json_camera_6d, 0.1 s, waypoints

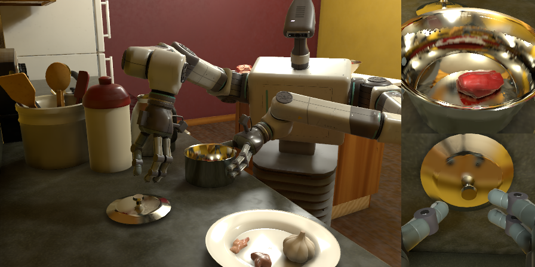R -123 86 851, -22 98 2, 67 17 -73, 41, tips 0 -29 146, 12 28 147, -12 29 147. L 44 77 1029, -79 48 -37, -53 -24 81, 125, tips 0 72 146, 12 -71 147, -12 -70 147. Camera 410, -1 -96 -29
{"right": {"position": [-0.123, 0.086, 0.851], "rotation": [0.713, 0.147, 0.686, 0.666, 0.167, -0.727], "gripper": 0.041, "thumb": [0.000, -0.029, 0.146], "index": [0.012, 0.028, 0.147], "middle": [-0.012, 0.029, 0.147]}, "left": {"position": [0.044, 0.077, 1.029], "rotation": [-0.300, -0.843, -0.447, -0.530, -0.243, 0.812], "gripper": 0.125, "thumb": [0.000, 0.072, 0.146], "index": [0.012, -0.071, 0.147], "middle": [-0.012, -0.070, 0.147]}}

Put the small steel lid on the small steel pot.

{"right": {"position": [-0.136, 0.137, 0.850], "rotation": [0.715, 0.159, 0.681, 0.660, 0.169, -0.732], "gripper": 0.041, "thumb": [0.000, -0.029, 0.145], "index": [0.012, 0.028, 0.146], "middle": [-0.012, 0.029, 0.147]}, "left": {"position": [0.044, 0.076, 1.029], "rotation": [-0.310, -0.837, -0.450, -0.528, -0.242, 0.814], "gripper": 0.111, "thumb": [0.000, 0.058, 0.150], "index": [0.012, -0.057, 0.151], "middle": [-0.012, -0.061, 0.149]}}
